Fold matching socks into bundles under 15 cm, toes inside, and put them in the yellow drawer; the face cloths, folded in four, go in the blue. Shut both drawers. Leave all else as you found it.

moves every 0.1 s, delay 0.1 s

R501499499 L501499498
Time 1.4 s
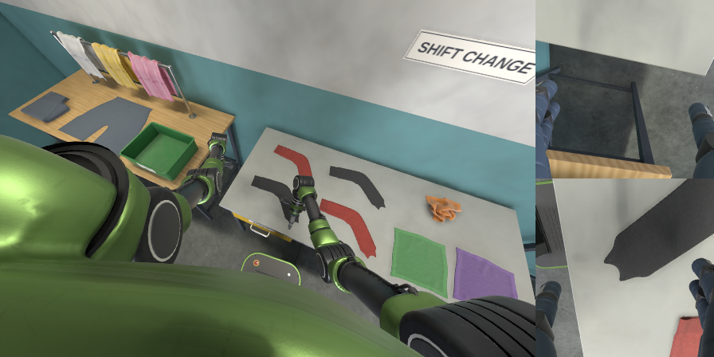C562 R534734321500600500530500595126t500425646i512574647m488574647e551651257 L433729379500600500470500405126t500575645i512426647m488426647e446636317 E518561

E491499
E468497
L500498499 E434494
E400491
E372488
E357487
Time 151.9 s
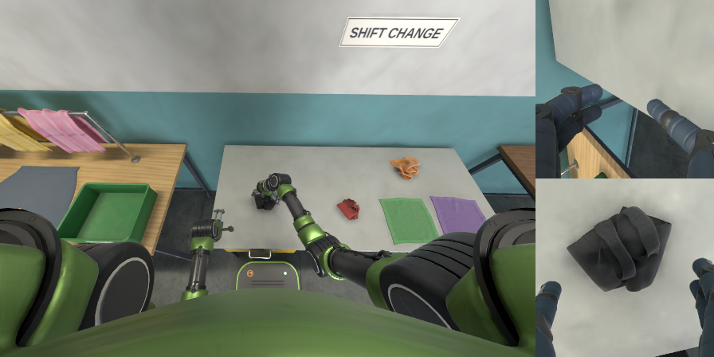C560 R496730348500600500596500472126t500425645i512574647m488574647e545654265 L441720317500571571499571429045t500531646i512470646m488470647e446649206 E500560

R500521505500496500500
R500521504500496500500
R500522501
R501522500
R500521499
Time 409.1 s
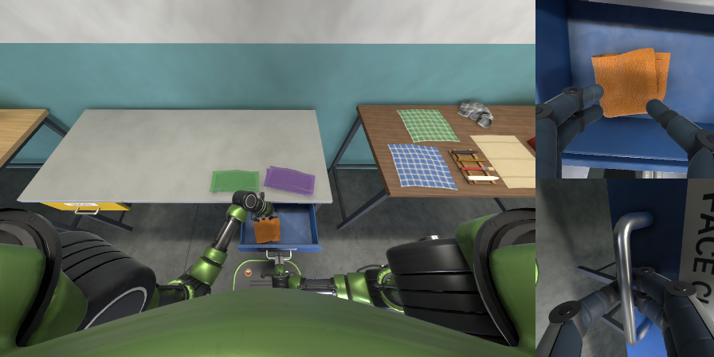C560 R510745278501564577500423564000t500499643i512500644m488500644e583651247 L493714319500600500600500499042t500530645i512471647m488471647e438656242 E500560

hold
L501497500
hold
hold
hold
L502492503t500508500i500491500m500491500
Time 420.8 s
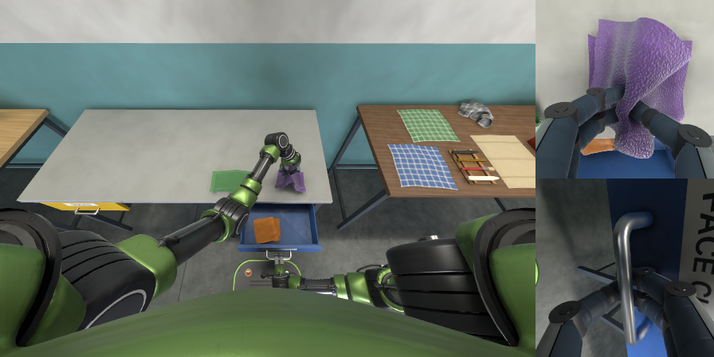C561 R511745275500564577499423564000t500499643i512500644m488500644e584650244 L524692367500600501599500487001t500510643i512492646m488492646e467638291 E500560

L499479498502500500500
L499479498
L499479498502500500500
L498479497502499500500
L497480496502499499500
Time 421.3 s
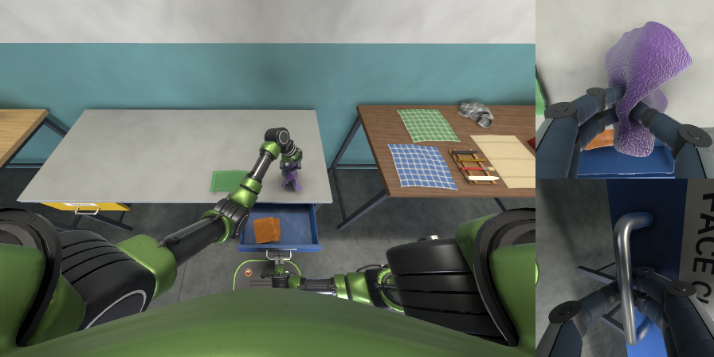C561 R511745275500564577499423564000t500499643i512500644m488500644e584650244 L524685367500600503599501487001t500510643i512492646m488492646e467639291 E500560

L496481494502499500500
L495481492503499500500
L494482491503498500500
L493483490503498500500
L493486490
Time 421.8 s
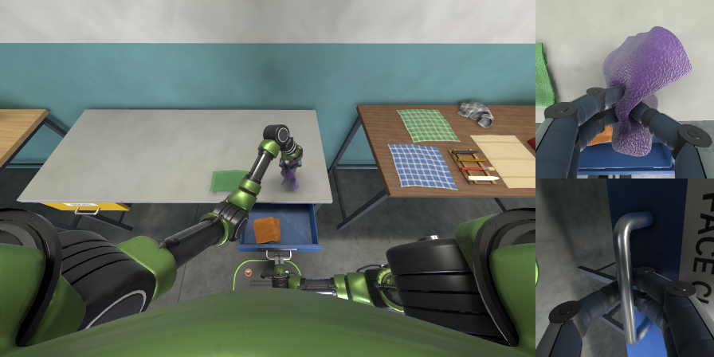C561 R511745275500564577499423564000t500499643i512500644m488500644e584650244 L522677365500600506599501489001t500510643i512492646m488492646e466640288 E500560

L494488491502499500500
hold
L497495496
hold
hold
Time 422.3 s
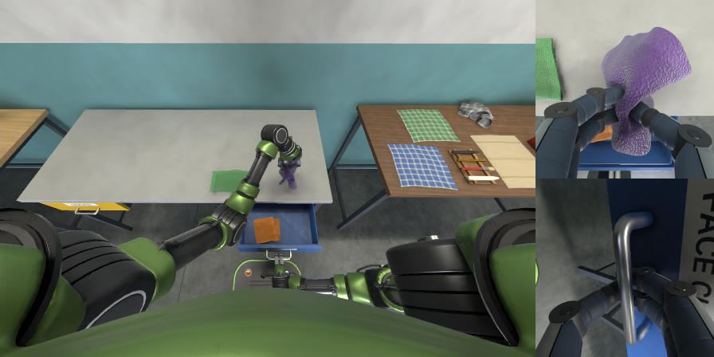C561 R511745275500564577499423564000t500499643i512500644m488500644e585650244 L521673363500600509600501490001t500510643i512491646m488492646e465642286 E500560

hold
hold
hold
hold
hold
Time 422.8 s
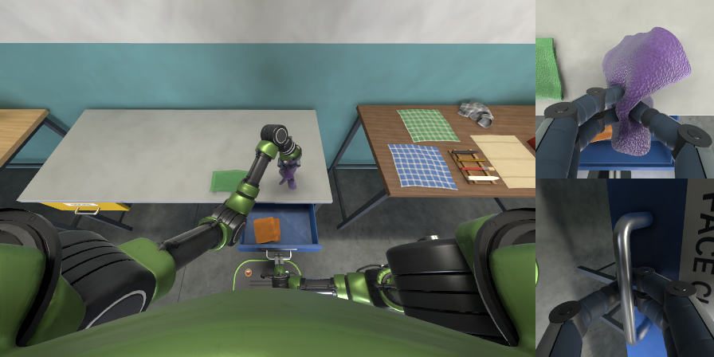C561 R511745275500564577499423564000t500499643i512500644m488500644e584650244 L520673363500600509600501490001t500510643i512491646m488492646e465642286 E500560

hold
hold
hold
hold
hold
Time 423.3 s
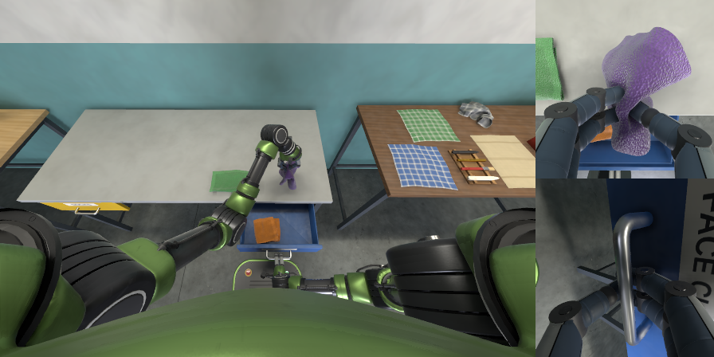C561 R511745275500564577499423564000t500499643i512500644m488500644e584650244 L520673363500600509600501490001t500510643i512491646m488492646e465642286 E500560

hold
hold
L496499493
L492499487500499500500
L486499478500498501500
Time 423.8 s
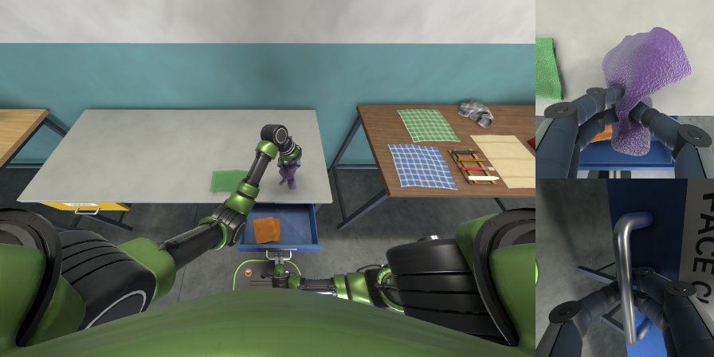C561 R511745275500564577499423564000t500499643i512500644m488500644e584650244 L520674362500600509600501490001t500510643i512491646m488492646e464643285 E500560

L482499472
L479499468500498502500
L479499467499498502500
L478499467499497502500
L479499467499497502500
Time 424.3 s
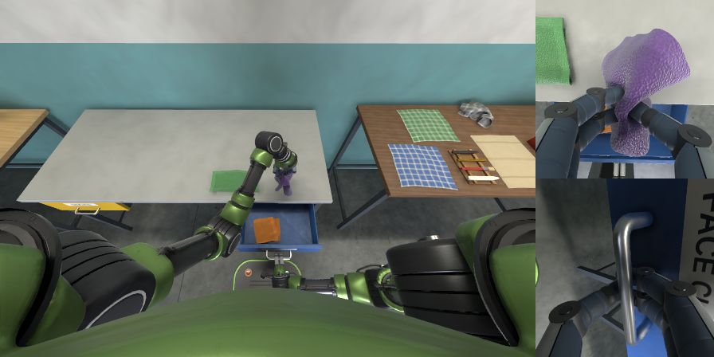C561 R511745275500564577499423564000t500499643i512500644m488500644e584650244 L514673352498600508600503493001t500510643i512491646m488492646e460648276 E500560

L478499467499498502500
L479499466499498503500
L478500465499498504500
L478501464499498505500
L477503464498498505500
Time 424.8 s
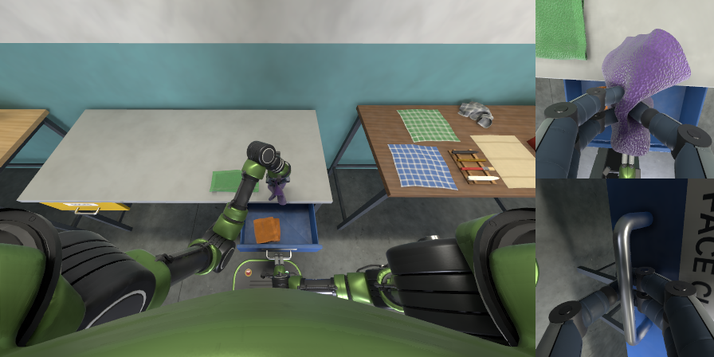C561 R511745275500564577499423564000t500499643i512500644m488500644e585650244 L506674340494600507600506496001t500510643i512491646m488492646e454652265 E500560

L477504463498498505500
L477506463498498505500
L477507464498498505500
L479509466498499505500
L480510468498499506500
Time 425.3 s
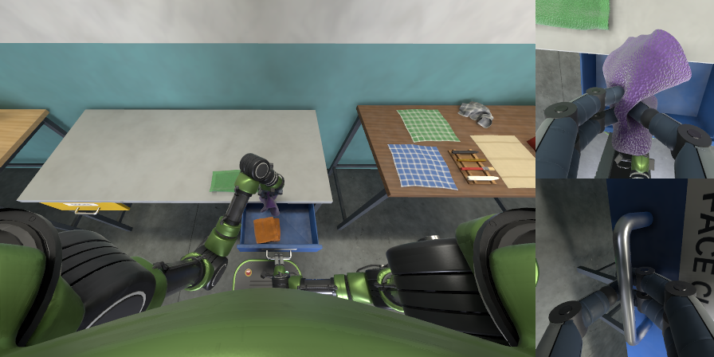C561 R511745275500564577499423564000t500499643i512500644m488500644e585650244 L498675327488599505599512498001t500510643i512491646m488492646e450655256 E500560

L482511472498499506500
L484512475498498507500
L486517479498498508500
L489522482498498510500
L491528486499499511500
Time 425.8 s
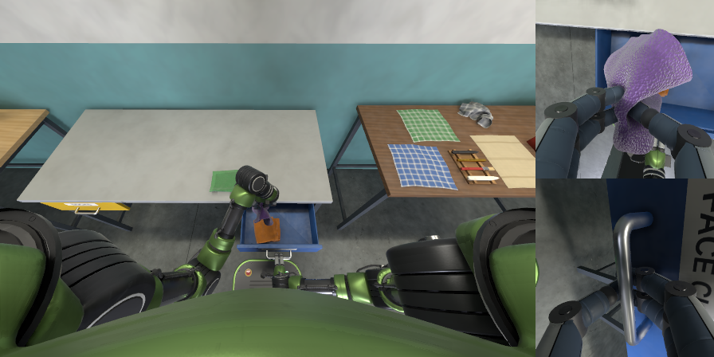C560 R510745278501564577500423564000t500499643i512500644m488500644e583651247 L490680321480598502598520498001t500509643i512491646m488492646e444656252 E500560

L493531488499499512500
L495530491499499510500t500473483
L496526494500499508500
L498518496500500505500
hold
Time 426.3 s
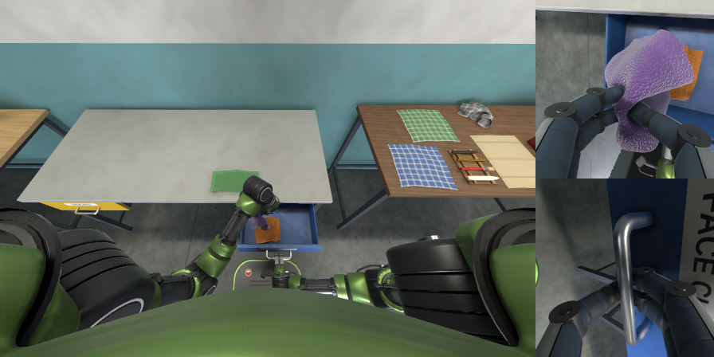C561 R511745275500564577499423564000t500499643i512500644m488500644e585650244 L488692313466594500594534500000t500509643i512491646m488492646e443656244 E500560

hold
hold
hold
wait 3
L499503498500500502500
L500508497500500503500
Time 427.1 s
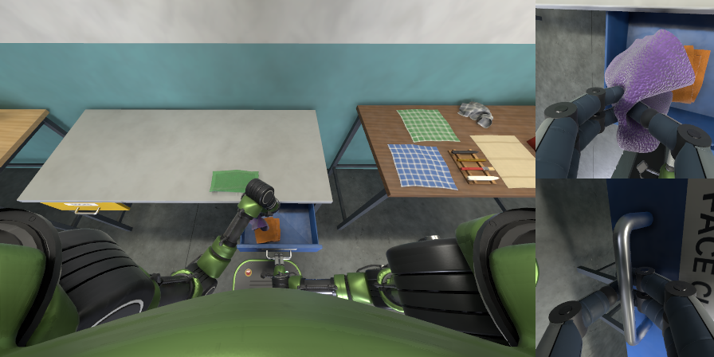C560 R510745278501564577500423564000t500499643i512500644m488500644e583651247 L487694316464593500593536499000t500509643i512491646m488492646e442656248 E500560

L501515497500500505500
L502520496500500506500
L502522496500500507500
L502523496501500507500
L503523497501500507500
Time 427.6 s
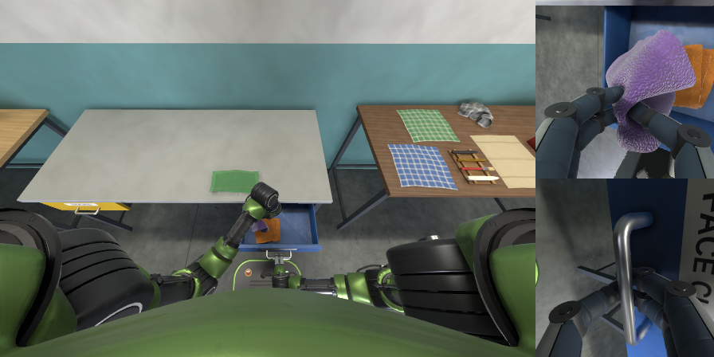C561 R511745275500564577499423564000t500499643i512500644m488500644e585650244 L488701312457590500590543500000t500509643i512491646m488492646e444656245 E500560

L503523497501500507500
L505524498500500507500
L507524498500500507500
L509523498500500507500
L511521498500500507500
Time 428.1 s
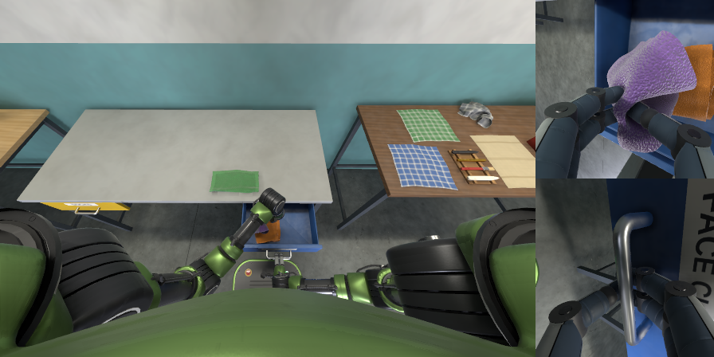C560 R510745278501564577500423564000t500499643i512500644m488500644e583651247 L489709315449586500586551499000t500508642i512491647m488492646e444656251 E500560

L513518498501500506500
L515515498501500505500
L517513498501500504500
L519511499500500503500
L521510499500500503500
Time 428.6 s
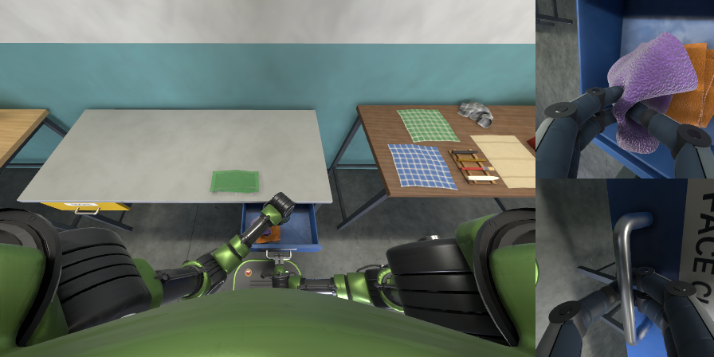C561 R511745275500564577499423564000t500499643i512500644m488500644e585650244 L495716311443582500582557500000t500508642i512491647m488492646e450655250 E500560

L523509499500500503500
L524509499500500503500
L524509499500500503500
L524509499
L522509499
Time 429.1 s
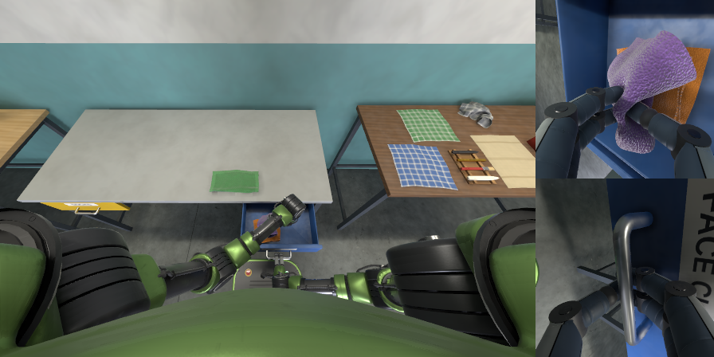C561 R511745275500564577499423564000t500499643i512500644m488500644e584650244 L504720311439579500579561500000t500508642i512491647m488492646e459653257 E500560

L522509499
L521510499
L521510498
L521510499
L520510499
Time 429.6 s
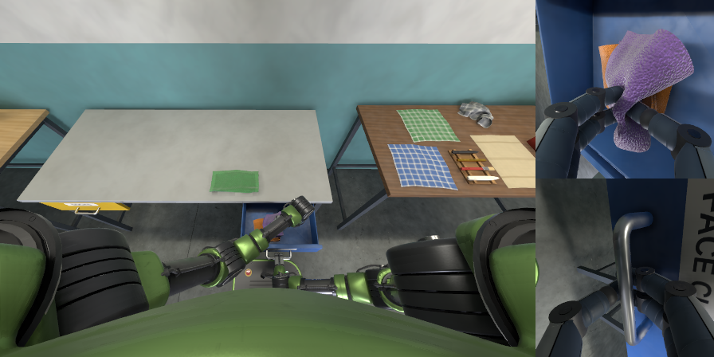C561 R511745275500564577499423564000t500499643i512500644m488500644e584650244 L513724311438579500579562500000t500508642i512491647m488492646e466651260 E500560

L519509499
L516508498
L513506499
L508504499
hold
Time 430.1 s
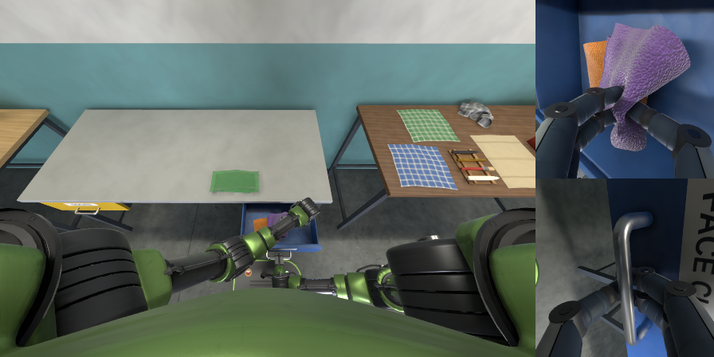C561 R511745275500564577499423564000t500499643i512500644m488500644e584650244 L519727311438579500579562500000t500508642i512491647m488492646e471649263 E500560

hold
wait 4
L502501499500500499500
L505503499500500498500
L510506499500500496500
L513508499501500495500
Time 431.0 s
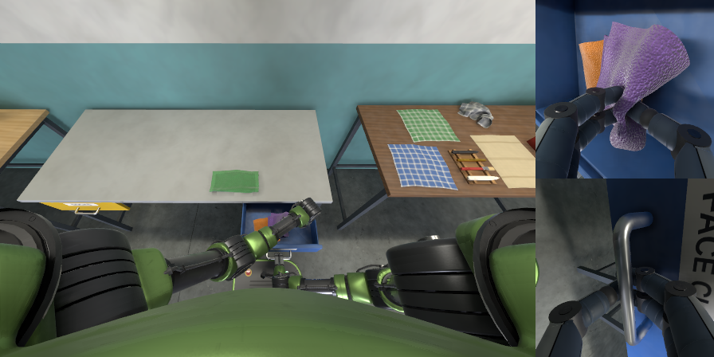C561 R511745275500564577499423564000t500499643i512500644m488500644e584650244 L520728311439580500580561500000t500508642i512491647m488492646e472648264 E500560

L515510499501500494500
L515510499500500494500
L514511499500500493500
L514511499500500493500
L514512499500500492500
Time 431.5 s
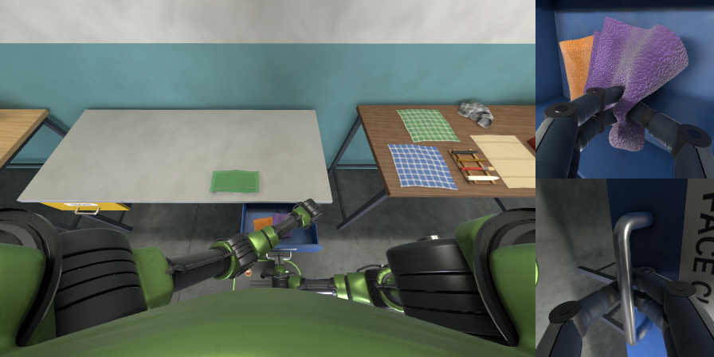C561 R511745275500564577499423564000t500499643i512500644m488500644e584650244 L526733311445584500584555500000t500508642i512491647m488492646e475647265 E500560

L514512499500500491500
L513512499500500490500
L513512499500500489500
L512512499500500489500
L511512499501500489500
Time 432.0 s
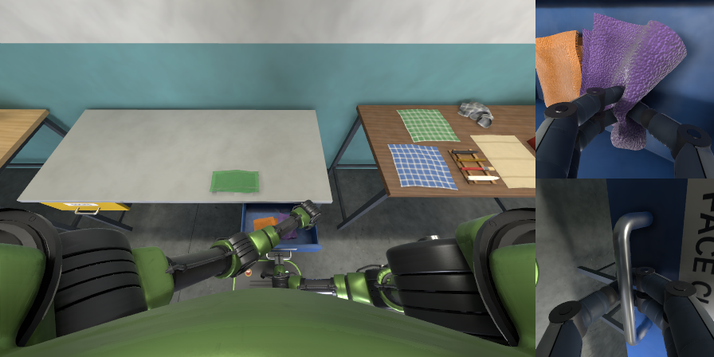C561 R511745275500564577499423564000t500499643i512500644m488500644e584650244 L531737311454589500589546500000t500508642i512491647m488492646e475647266 E500560

L509510499501499491500
L507508499501500492500
hold
L502503499500500497500
hold
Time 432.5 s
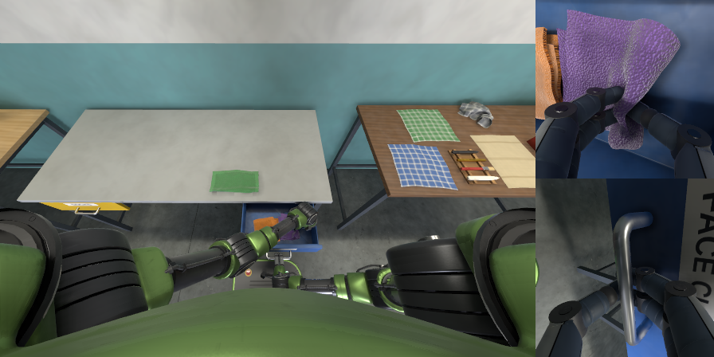C561 R511745275500564577499423564000t500499643i512500644m488500644e584650244 L535741311465594501594535500000t500508642i512491646m488492646e474648265 E500560

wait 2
L499499499
Lt500474484i500524486
Lt500484491i500515491m500514492
Lt500505500i500495498m500494499
L499499499t500520503i500481500m500480500
Lt500524504i500479501m500478501
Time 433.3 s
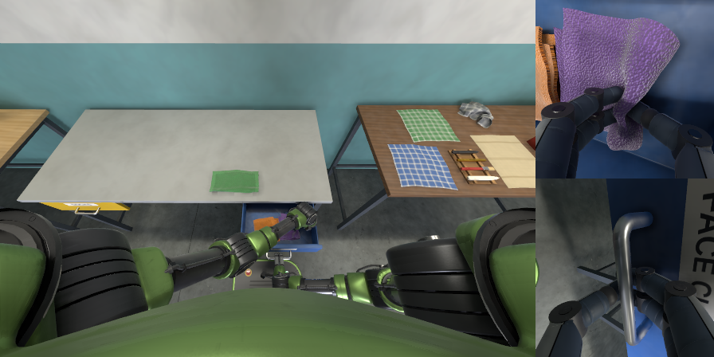C561 R511745275500564577499423564000t500499643i512500644m488500644e584650244 L536742311466594500594534500010t500513643i512486645m488487645e474648265 E500560

Lt500523503i500481501m500480501
Lt500509501i500491501m500491501
Lt500501500i500498500m500498500
hold
L499498499
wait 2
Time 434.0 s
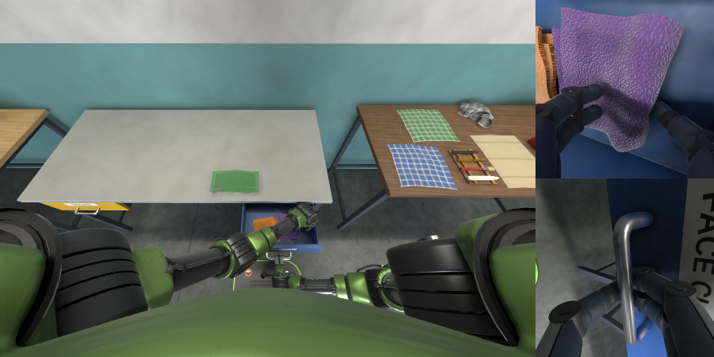C561 R511745275500564577499423564000t500499643i512500644m488500644e584650244 L535741311466594500594534500044t500531646i512470647m488470647e474648265 E500560

L499498499
L498498499
hold
L498498499
hold
L499498499
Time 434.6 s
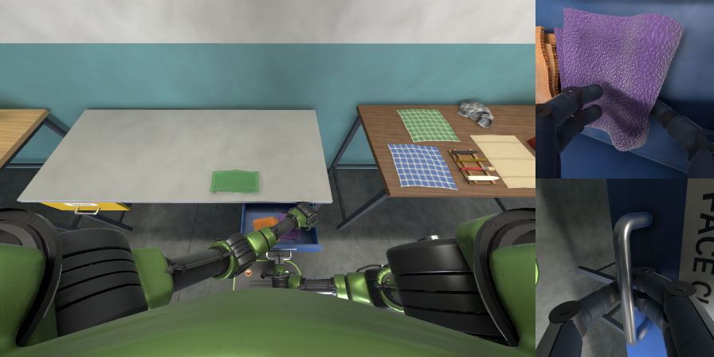C561 R511745275500564577499423564000t500499643i512500644m488500644e584650244 L535741311466594500594534500044t500531646i512470647m488470647e473648265 E500560

L499498499
L499498499
L499498499
L499498499
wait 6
L499498499
hold
hold
hold
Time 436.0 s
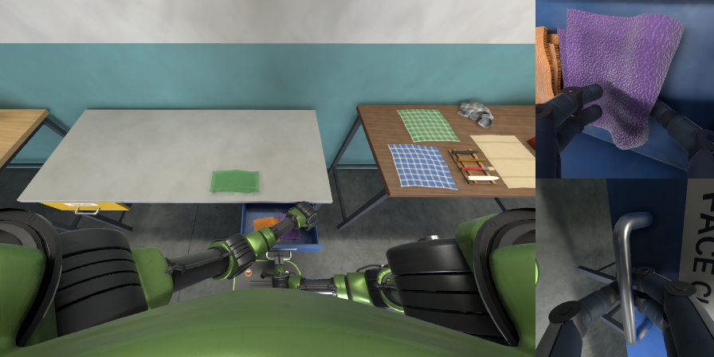C561 R511745275500564577499423564000t500499643i512500644m488500644e584650244 L535740311466594500594534500044t500531646i512470647m488470647e473648265 E500560

L499495500500500499500
L497490499500500497500
L496483499500500495500
L494478499500500494500
L493475499500500493500
L492474500500500492500
